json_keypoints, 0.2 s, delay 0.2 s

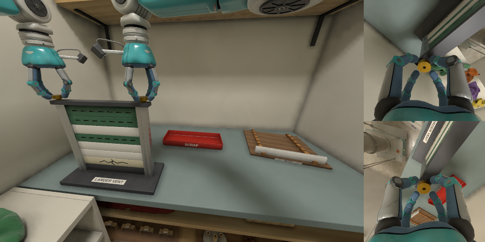R 535 20 308, 0 1 -100, 84 -54 -1, 35, tips 0 -24 123, 24 0 123, 0 25 123, -25 0 123. L 622 285 309, 1 1 -100, -28 -96 -1, 36, tips 0 24 123, 25 0 123, 0 -25 123, -25 0 123. Base. Head -12 21. Camera 168 -19 366, 91 -19 -36, -20 -98 0
{"right": {"points": [534.6, 18.8, 428.4, 511.2, 35.4, 308.6, 557.8, 5.3, 308.2], "thumb": [0.0, -24.4, 123.1], "index": [24.4, 0.0, 123.3], "middle": [0.0, 24.5, 122.7], "ring": [-24.9, 0.0, 123.2]}, "left": {"points": [620.9, 284.3, 428.5, 614.0, 258.8, 308.2, 629.7, 312.2, 308.9], "thumb": [0.0, 24.4, 122.8], "index": [24.9, 0.0, 123.1], "middle": [0.0, -24.7, 123.0], "ring": [-24.6, 0.0, 122.9]}, "base": [0.0, 0.0, 0.000], "head": [-0.204, 0.366]}

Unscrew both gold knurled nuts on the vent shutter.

{"right": {"points": [534.7, 19.3, 428.9, 531.6, 46.3, 309.1, 537.9, -5.1, 308.6], "thumb": [0.0, -20.4, 123.1], "index": [19.4, 0.0, 123.3], "middle": [0.0, 21.5, 123.7], "ring": [-20.9, 0.0, 123.2]}, "left": {"points": [621.2, 284.9, 429.2, 598.2, 275.2, 309.0, 646.0, 295.5, 309.4], "thumb": [0.0, 21.4, 122.8], "index": [20.9, 0.0, 123.1], "middle": [0.0, -20.6, 123.0], "ring": [-20.6, 0.0, 123.0]}}
